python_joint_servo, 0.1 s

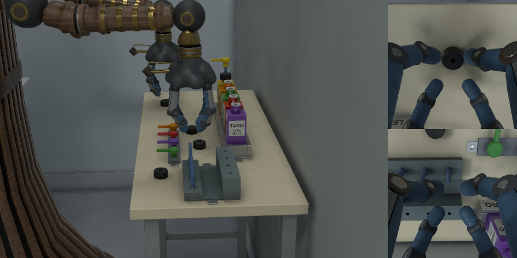R joints 64 -9 -56 97 -6 -92 -54, 507 -244 139, 1 1 -100, 71 70 2, 38, tips 0 -29 178, 29 0 178, 0 28 178, -29 0 179. L joints -52 -19 50 92 15 -80 -44, 431 359 61, 0 0 -100, -71 71 0, 49, tips 0 35 178, 35 1 179, 0 -34 179, -34 0 178. Torso joints 713. Base. Camera 458 -1734 656, 3 94 -34, 100 -4 -1
right.servo_j([1.122, -0.149, -0.971, 1.700, -0.108, -1.606, -0.943])
right.gripper.move(0.038)
right.move_thumb(0.000, -0.029, 0.178)
right.move_index(0.029, 0.000, 0.178)
right.move_middle(0.000, 0.028, 0.178)
right.move_ring(-0.029, 0.000, 0.179)
left.servo_j([-0.909, -0.333, 0.868, 1.602, 0.255, -1.389, -0.765])
left.gripper.move(0.049)
left.move_thumb(0.000, 0.035, 0.178)
left.move_index(0.035, 0.001, 0.179)
left.move_middle(0.000, -0.034, 0.179)
left.move_ring(-0.034, 0.000, 0.178)
torso.move(0.713)
base.move(0.000, 0.000, 0.000)

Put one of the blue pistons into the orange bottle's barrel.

right.servo_j([1.122, -0.160, -0.954, 1.675, -0.127, -1.574, -0.959])
right.move_middle(0.000, 0.029, 0.178)
left.servo_j([-0.909, -0.332, 0.868, 1.601, 0.254, -1.389, -0.765])
left.move_thumb(0.000, 0.034, 0.178)
left.move_index(0.035, 0.001, 0.178)
left.move_middle(0.000, -0.034, 0.178)
